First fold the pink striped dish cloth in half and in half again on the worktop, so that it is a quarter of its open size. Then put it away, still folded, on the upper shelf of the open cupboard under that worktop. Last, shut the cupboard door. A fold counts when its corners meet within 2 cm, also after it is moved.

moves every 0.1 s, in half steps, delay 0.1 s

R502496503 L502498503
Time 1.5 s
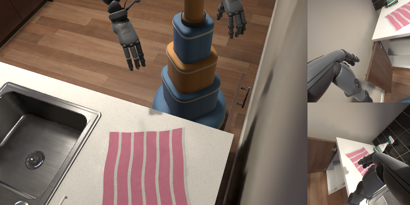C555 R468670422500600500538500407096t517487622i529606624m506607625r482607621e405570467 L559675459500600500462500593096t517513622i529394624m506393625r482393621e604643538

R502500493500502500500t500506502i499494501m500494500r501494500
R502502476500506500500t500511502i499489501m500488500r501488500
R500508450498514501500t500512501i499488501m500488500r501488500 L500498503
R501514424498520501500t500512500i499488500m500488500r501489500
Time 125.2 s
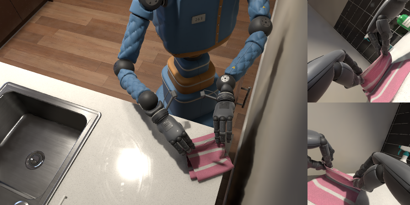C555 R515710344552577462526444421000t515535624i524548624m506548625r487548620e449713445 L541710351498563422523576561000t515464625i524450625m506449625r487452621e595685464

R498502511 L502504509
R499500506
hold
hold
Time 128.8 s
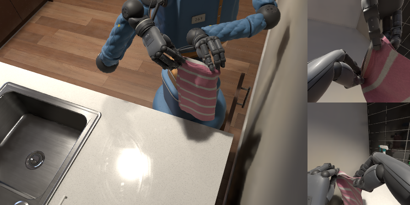C555 R508650392571567480493478403000t515535624i524548624m506548625r487548620e436690434 L534652384524518405500598519000t515464625i524450625m506449625r487452621e597668460

R498522517 L498524511497500500500
R500524513503502500500 L502526506
R500522510 L504524505
R500516507501502502500 L504516505e496526505
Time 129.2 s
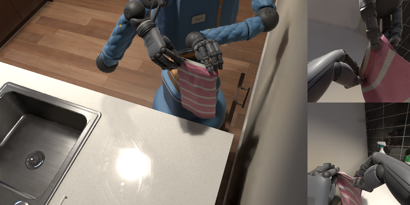C555 R508655395571568479490481402000t515535624i524549624m506548625r487548620e435693437 L533657386524516404500599517000t515464625i524450625m506449625r487452621e597671460

R499510506 L502508503e495526506
R501502504
L503500500
hold
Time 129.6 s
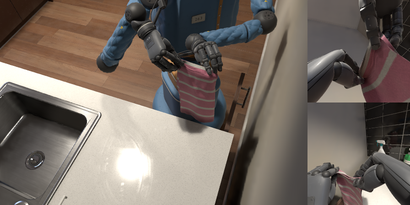C555 R508658395570568479489481402000t515535624i524549624m506548625r487548620e435695439 L533659387524516404500599517000t515464625i524450625m506449625r487452621e597675461

hold
L502496503
hold
hold
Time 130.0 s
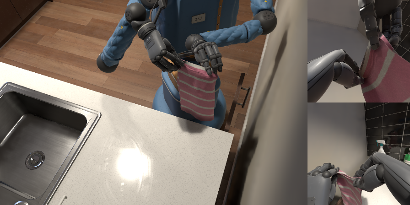C555 R508658395570568479489481402000t515535624i524549624m506548625r487548620e435695439 L533660387524517404500599517000t515464625i524450625m506449625r487452621e597676461

hold
hold
hold
hold
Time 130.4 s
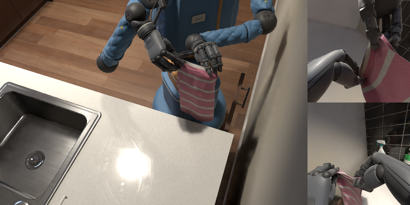C555 R508658395570568479489481402000t515535624i524549624m506548625r487548620e435695439 L533660387524517404500599517000t515464625i524450625m506449625r487452621e597676461

hold
R499496498 L502496496
R497496490497498500500 L500496490503500500500
R494498479494496499500 L498496481507500500500
R493498470493494500500 L498496471512502499500
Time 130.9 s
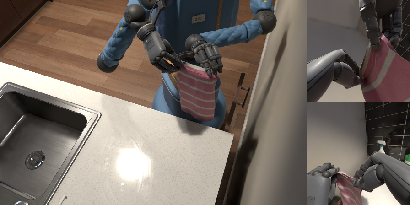C555 R508658393570568479490480403000t515535624i524549624m506548625r487548620e435696439 L533660385524518405500598519000t515464625i524450625m506449625r487452621e596676461

R492498463490492500500 L498496467514502499500
R493498460490492500500 L496498465516502501500
R493498460490494500500 L498496467516502501500
R494498462490494500500 L500496467514502499500
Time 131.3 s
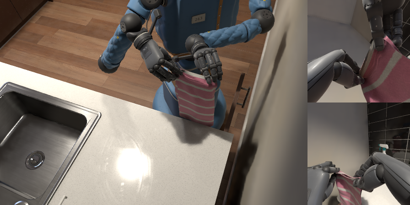C555 R506658383572566478496473404000t515535624i524549624m506548625r487548620e436699441 L531660376523530407501595531000t515464625i524450625m506449625r487452621e593673461

R500498463490494500500 L504496469514504499500e495470494
R504498462490494500500 L507496472514504499500e501460492
R507496462490494500500 L511494474514502499500e502470496
R508496464490492500500 L512496476514502499500e499482498
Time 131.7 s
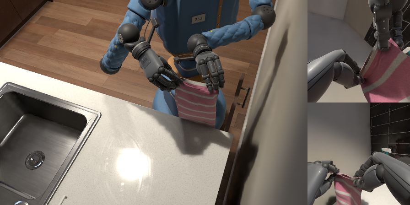C555 R506659376572565477500467405000t515535624i524548624m506548625r487548620e437699440 L532660370521538410502592539000t515464625i524450625m506449625r487452621e593668460

R508496467490492500500 L510496477514502499500e499482498
R509498466490494497500 L512496476514502499500e499478498
R508498464490494497500 L512496476514502499500e496476498
R508496464490494500500 L513494478514502499500e496474498
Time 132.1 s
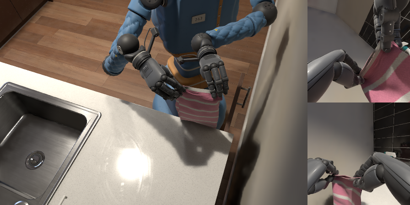C555 R508659367574563477505461408000t515535624i524548624m506548625r487548620e440700438 L534661364521548415503587549000t515464625i524450625m506449625r487452621e593664459

R509496468490494500500 L510496480514504499500e496476498
R508496471492496499500 L510494483512504499500e493478498
R504496479494496499500 L508496487507502500500e493480500
R503498488 L505496494504500499500e493482500
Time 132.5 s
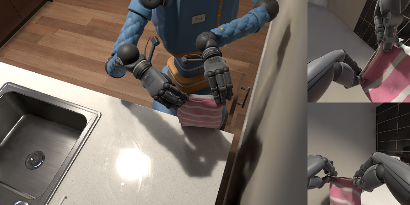C555 R509659359575561476509455411000t515535624i524548624m506548625r487548620e443699436 L536661359519556419505581558000t515464625i524450625m506449625r487452621e593657459

R502498496497500500500 L504496499503500500500
hold
hold
hold
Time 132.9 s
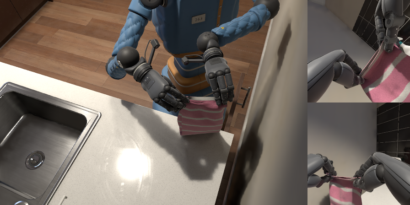C555 R509659358575561476509454412000t515535624i524548624m506548625r487548620e444700435 L537661358519557420505581559000t515464625i524450625m506449625r487452621e593656459

R501496504
hold
hold
hold
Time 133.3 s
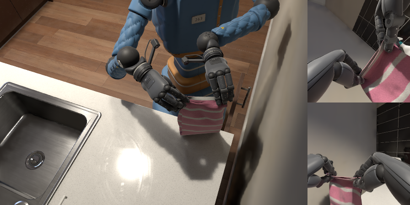C555 R509659358575561476509454412000t515535624i524548624m506548625r487548620e444700435 L537661358519557420505581559000t515464625i524450625m506449625r487452621e593656459

hold
R502504499 L503504500500504500500
R503512490501502502500 L505514494498508501500
R507526480504504502500 L509524486496512501500
R508536471505506504500 L510532480496516501500
R509544468505508504500 L510540477497522500500
